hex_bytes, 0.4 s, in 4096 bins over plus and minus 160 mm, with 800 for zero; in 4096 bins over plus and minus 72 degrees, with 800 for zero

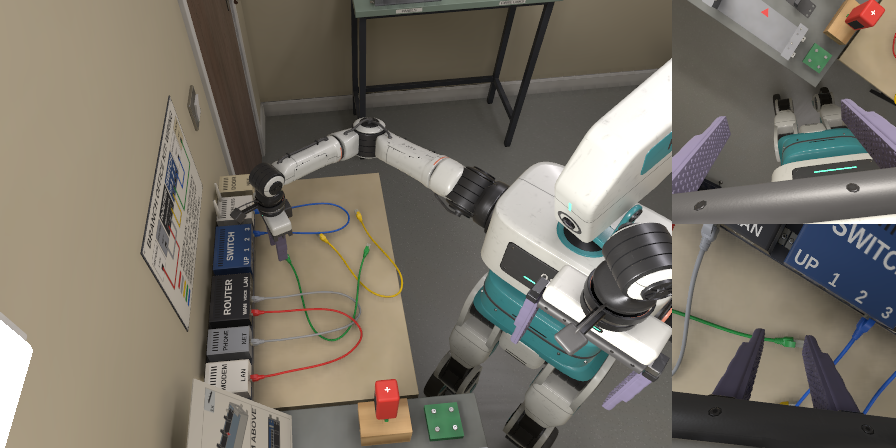R -192 1102 773, -2 100 -1, -44 0 90, 44. L 286 698 283, 0 100 0, -73 0 69, 128. Base. Camera 2075, -3 79 61, 100 4 0

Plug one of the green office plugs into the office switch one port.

8007E77EB7AF872CACA78800800800800800800000800800800
